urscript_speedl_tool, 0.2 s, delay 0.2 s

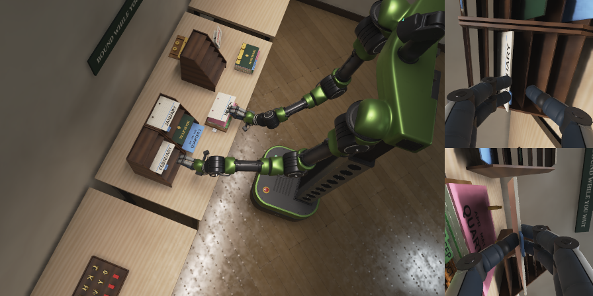R 160 1617 817, -93 0 36, 0 -100 0, 0, tips 0 -7 144, 12 8 146, -12 8 146. L -83 1552 498, -85 42 32, 40 91 -15, 18, tips 0 18 145, 12 -17 146, -12 -17 146. Base. Camera 1723, 7 94 35, 100 -7 0

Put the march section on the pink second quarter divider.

speedl(in_tool([-0.005, -0.044, -0.001, 0.00, 0.00, 0.00]), a=5) # right
rq_move(255) # right
set_thumb([0.000, 0.000, 0.000]) # right
set_index([0.000, 0.000, 0.000]) # right
set_middle([0.000, 0.000, 0.000]) # right
speedl(in_tool([0.000, 0.000, 0.000, 0.00, 0.00, 0.00]), a=5) # left
rq_move(218) # left
set_thumb([0.000, 0.000, 0.000]) # left
set_index([0.000, 0.000, 0.000]) # left
set_middle([0.000, 0.000, 0.000]) # left
set_base([0.000, 0.000, 0.00])
